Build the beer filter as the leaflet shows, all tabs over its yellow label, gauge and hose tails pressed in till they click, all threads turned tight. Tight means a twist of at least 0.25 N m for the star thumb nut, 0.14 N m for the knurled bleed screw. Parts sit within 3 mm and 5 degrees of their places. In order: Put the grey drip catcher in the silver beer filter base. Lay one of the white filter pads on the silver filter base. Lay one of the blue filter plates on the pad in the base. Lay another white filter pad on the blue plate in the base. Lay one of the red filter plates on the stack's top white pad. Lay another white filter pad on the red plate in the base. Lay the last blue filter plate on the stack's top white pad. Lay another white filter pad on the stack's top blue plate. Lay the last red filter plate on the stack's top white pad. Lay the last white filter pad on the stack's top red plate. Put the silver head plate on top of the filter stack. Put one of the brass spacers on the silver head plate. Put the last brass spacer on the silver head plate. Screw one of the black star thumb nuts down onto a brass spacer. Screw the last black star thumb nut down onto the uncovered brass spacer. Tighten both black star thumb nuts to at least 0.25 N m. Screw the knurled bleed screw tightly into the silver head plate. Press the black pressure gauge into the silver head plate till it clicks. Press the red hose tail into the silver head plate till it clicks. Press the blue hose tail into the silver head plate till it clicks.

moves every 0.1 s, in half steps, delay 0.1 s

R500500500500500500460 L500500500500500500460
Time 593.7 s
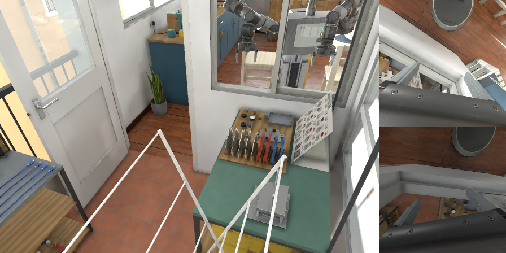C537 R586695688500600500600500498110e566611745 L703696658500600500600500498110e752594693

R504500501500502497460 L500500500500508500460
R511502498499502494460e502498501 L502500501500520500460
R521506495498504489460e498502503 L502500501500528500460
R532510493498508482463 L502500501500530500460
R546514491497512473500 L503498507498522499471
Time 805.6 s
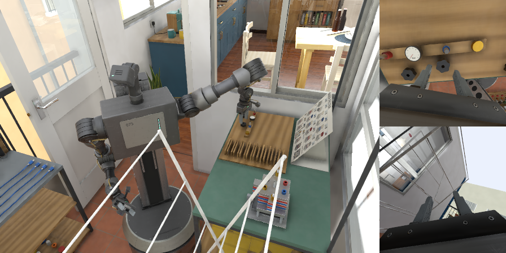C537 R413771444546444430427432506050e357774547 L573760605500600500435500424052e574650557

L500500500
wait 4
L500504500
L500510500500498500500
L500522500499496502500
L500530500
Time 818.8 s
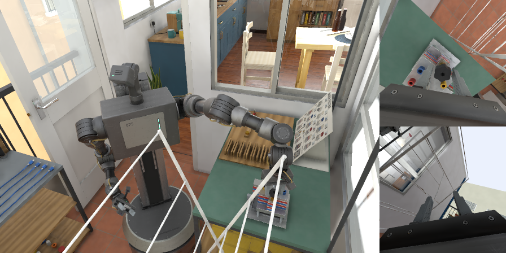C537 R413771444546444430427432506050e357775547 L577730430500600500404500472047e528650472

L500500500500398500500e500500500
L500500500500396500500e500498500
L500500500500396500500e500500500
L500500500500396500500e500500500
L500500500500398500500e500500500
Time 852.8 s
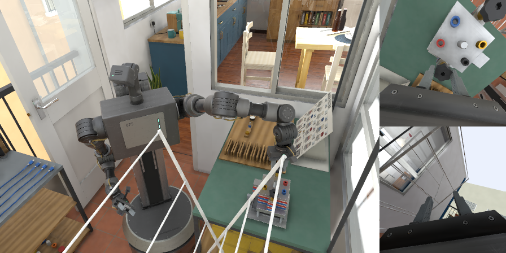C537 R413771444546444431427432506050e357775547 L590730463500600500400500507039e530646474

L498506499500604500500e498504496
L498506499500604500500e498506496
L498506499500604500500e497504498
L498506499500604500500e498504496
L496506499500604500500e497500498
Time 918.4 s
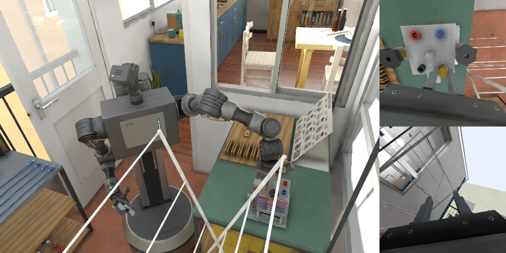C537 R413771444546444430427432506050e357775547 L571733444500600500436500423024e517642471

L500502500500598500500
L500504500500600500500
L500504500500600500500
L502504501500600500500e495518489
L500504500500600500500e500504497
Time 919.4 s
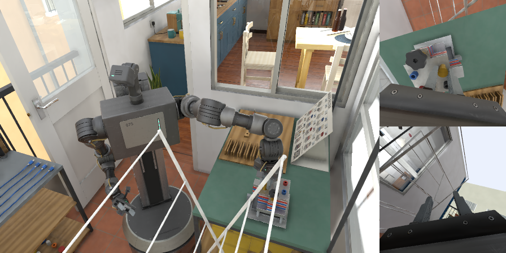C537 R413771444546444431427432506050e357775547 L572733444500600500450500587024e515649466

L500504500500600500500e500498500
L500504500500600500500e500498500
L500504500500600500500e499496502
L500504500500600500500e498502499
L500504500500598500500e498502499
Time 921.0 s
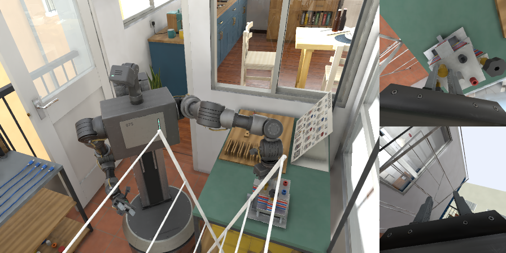C537 R413771444546444430427432506050e357775547 L571733444500600500590500544028e515650466

L500498500501408498500
L498498499500400500500e507476515
L500498500500396500500
L502498501500396500500
L500500500500396500500
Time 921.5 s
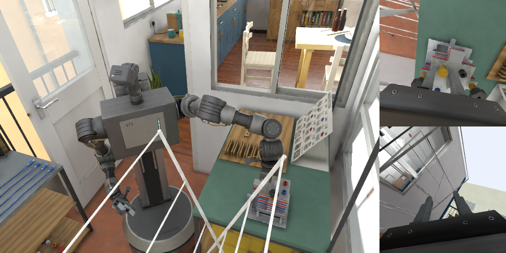C537 R413771444546444431427432506050e357775547 L572733444500600500518500598032e516645469

L498500499498398499500e507476517
L498500499500396500500e505486511
L500498500500398500500
L502500501500396500500e500498500
L500500500500398500500e497502498
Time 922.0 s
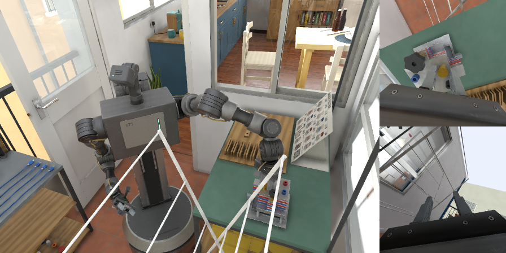C537 R413771444546444430427432506050e357774547 L572733444500600500429500570032e517642471

L498500499500398500500
L500500500500398500500e497500500
L500498503500396500500
L500500500500396500500e497502498
L500500500500396500500e495504497
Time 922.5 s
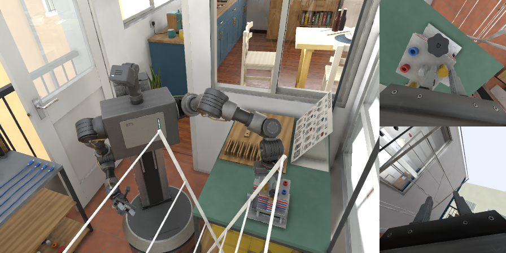C537 R413771444546444431427432506050e357775547 L572733444500600500400500491032e518641472

L498500499500398500500e497504498
L500500500500396500500e498502499
L500500500500396500500e498502499
L500500500500398500500
L500500500500396500500e498500499
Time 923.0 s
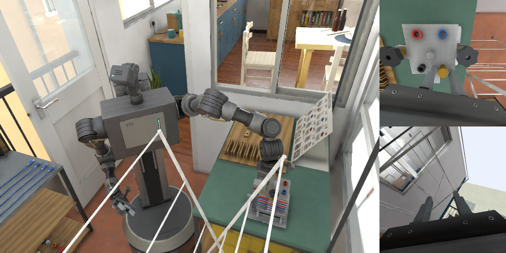C537 R413771444546444431427432506050e357775547 L572733444500600500461500408032e517642472

L500498500500398500500
L498500499500398500500e498502499
L500500500500396500500e500504497
L500500500500396500500
L500500500500396500500e503500500
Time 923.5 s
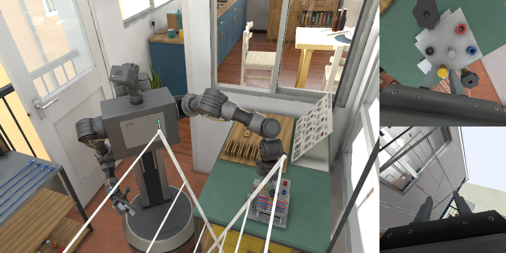C537 R413771444546444431427432506050e357775547 L572733444500600500544500410032e517642471

L499500502502398501500
L500500500500400500500
L500500500500414500500
L500498500500434500468
L500498500500476500500
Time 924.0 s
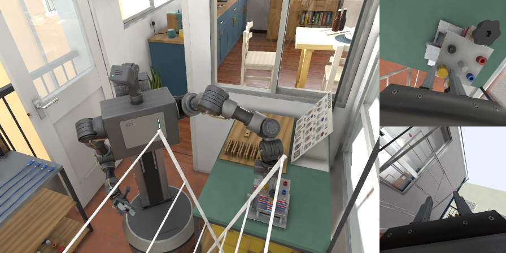C537 R413771444546444431427432506050e357775547 L572733444500600500599500487032e519639474

L500500500500518500500
L500500500500560500500
L500500500500590500500
L500500500500602500500
L500500500500604500500
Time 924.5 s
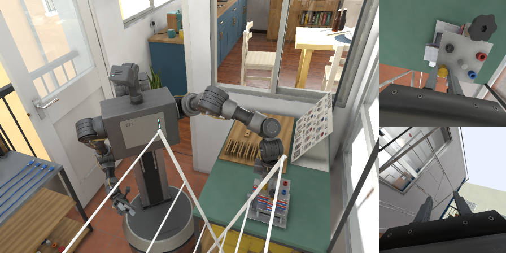C537 R413771444546444430427432506050e357775547 L571733444500600500590500456024e518641472

L502500501500606500500
L502500501500606500500
L502500501500604500500
L500500500500604500500
L500500500500606500500e494514491
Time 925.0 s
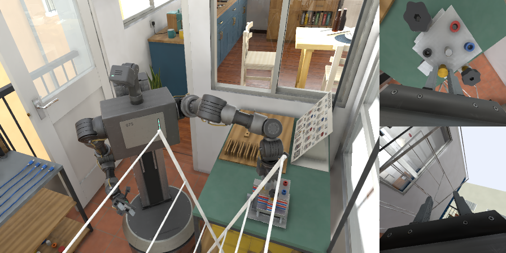C537 R413771444546444430427432506050e357775547 L571733444500600500513500401024e516647468

L500500500500606500500e496508495
L500500500500604500500e498502499
L500500500500604500500e498502499
L500500500500606500500e499498502
L500500500500606500500
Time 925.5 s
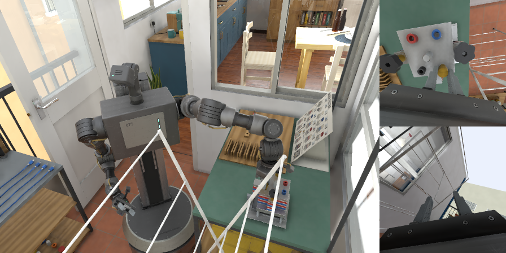C537 R413771444546444431427432506050e357775547 L571733444500600500419500442024e515649467

L500500500500604500500e498500499
L500500500500606500500e499496502
L500500500500606500500e500496503
L500500500500606500500
L500500500500604500500e498502499
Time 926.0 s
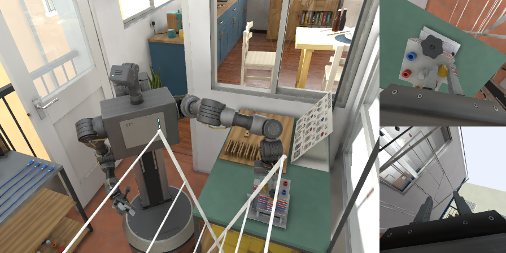C537 R413771444546444431427432506050e357775547 L571733444500600500403500526024e515649467

L500500500500604500500e500494503
L500500500500606500500e502498501
L500500500500606500500e500500500
L500500500500604500500e501502498
L500500500500604500500e502498501
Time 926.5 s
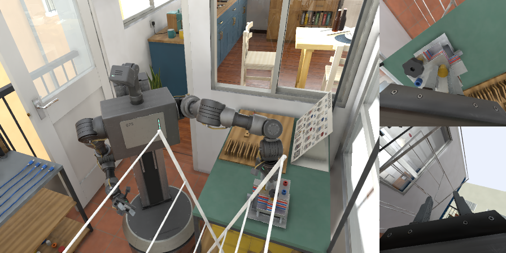C537 R413771444546444431427432506050e357775547 L572733444500600500469500595024e515649466

L500500500500606500500
L500500500500604500500e502498501
L500500500500604500500
L500500500500602500500e501502498
L500500500500588500500e502500501
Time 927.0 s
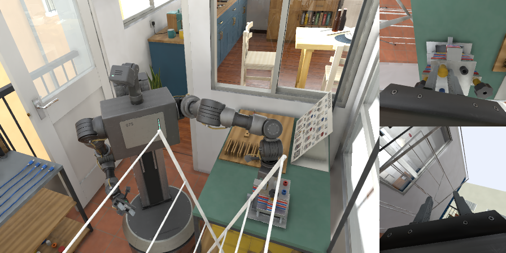C537 R413771444546444430427432506050e357775547 L572733444500600500569500573024e515650466

L500500500500568500500
L500500500500538500500
hold
hold
L500500500500500500500
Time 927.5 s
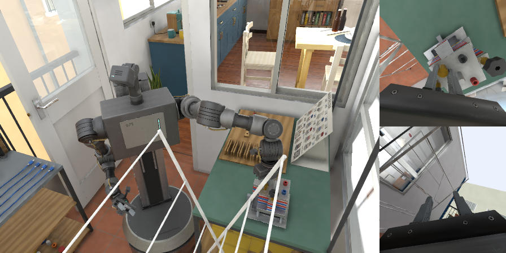C537 R413771444546444431427432506050e357775547 L571733444500600500592500539024e515650466

hold
L500500500500498500510
L500500500500480500508
L500500500500458500500
L500500500500430500500e505480511
L500500500500410500500
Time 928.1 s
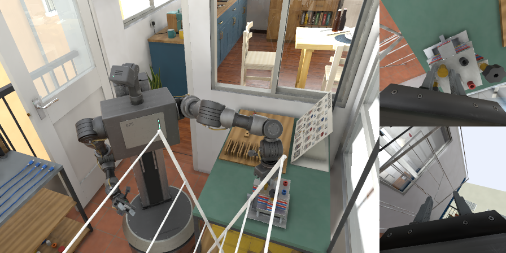C537 R413771444546444430427432506050e357775547 L572733443500600500576500565032e515649467

L500498500500398500500
L502500501500398500500
L500500500500396500500e507476517
L499500502500396500500
L499498502500396500500e503488510
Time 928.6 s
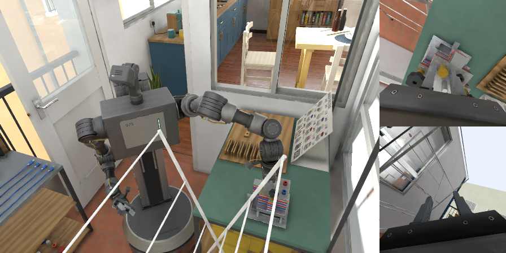C537 R413771444546444431427432506050e357775547 L572734444500600500490500600032e517643471

L500498500500398500500
L501500498500398500500e500498500
L500500500500396500500e498502496
L500500500500396500500
L500500500500398500500e498502499
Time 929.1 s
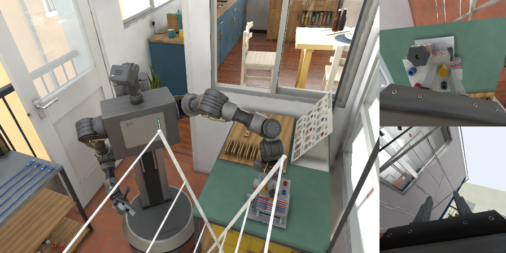C537 R413771444546444430427432506050e357774547 L572733444500600500418500557032e517642471

L500500500500396500500
L498500499500398500500e497502498
L500498500500398500500
L500500500501396498500e497500500
L500500500500396500500e497504498
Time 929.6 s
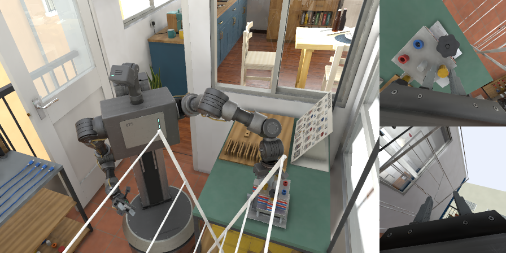C537 R413771444546444431427432506050e357774547 L572733444500600500407500464032e518642471

L500500500500398500500
L500500500500398500500e500500500
L499500502500396500500e495506494
L500500500500396500500
L500500500500398500500e500500500
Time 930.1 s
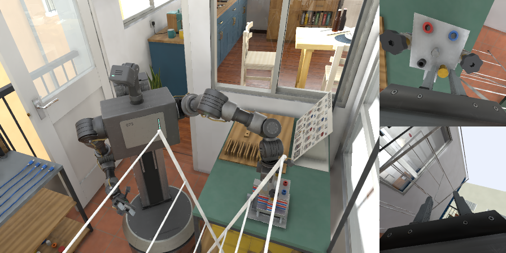C537 R413771444546444430427432506050e357775547 L572733444500600500487500401032e517642471

L500500500500396500500e498504496
L500500500500398500500e498500499
L500500500500398500500e500500500
L500500500500396500500
L500500500500396500500
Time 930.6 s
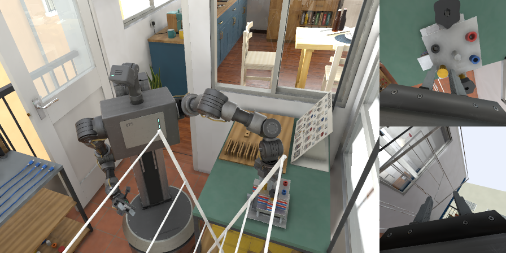C537 R413771444546444431427432506050e357774547 L572734444500600500567500426032e517642471

L500498500500398500500
L500498500500414500500
L500498500500432500468
L499500502500472500500
L500500500500514500500
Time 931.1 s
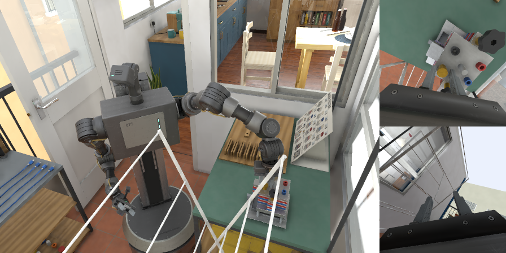C537 R413771444546444431427432506050e357775547 L572733444500600500600500494031e519638475

L500500500500556500500
L500500500500586500500
L500500500500602500500
L500500500500606500500
L500500500500604500500
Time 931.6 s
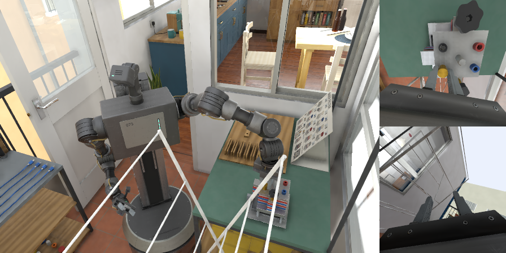C537 R413771444546444430427432506050e357775547 L572733444500600500567500426024e517642471

L500500500500604500500
L500500500501606498500
L500500500500606500500
L500500500500604500500
L500500500500604500500e494516491
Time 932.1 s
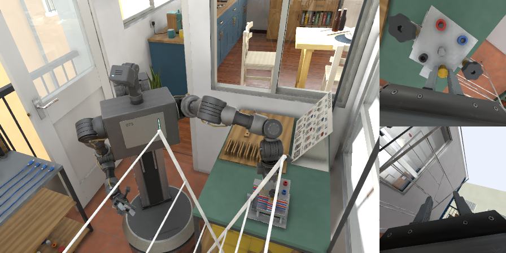C537 R413771444546444430427432506050e357775547 L572733444500600500485500401024e516647468

L500500500500604500500e498508496
L500500500500606500500e496502499
L500500500500606500500e498502499
L500500500500604500500e497498500
L500500500500604500500
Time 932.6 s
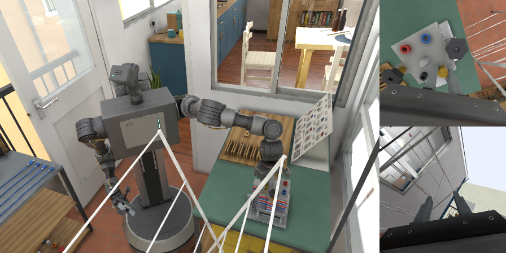C537 R413771444546444430427432506050e357775547 L572734444500600500410500457024e515649466

L500500500500604500500e497500500
L502500501500606500500e499498502
L502500501500606500500e500496503
L502500501500606500500
L502500501500604500500e497498500
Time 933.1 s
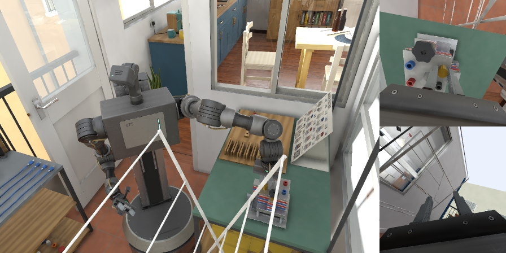C537 R413771444546444430427432506050e357775547 L571734444500600500414500552024e515649466

L502500501500604500500e500494503
L502500501500604500500e499496502
L502500501500606500500e498502499
L502500501500606500500e500502500
L502500501500606500500e500496503
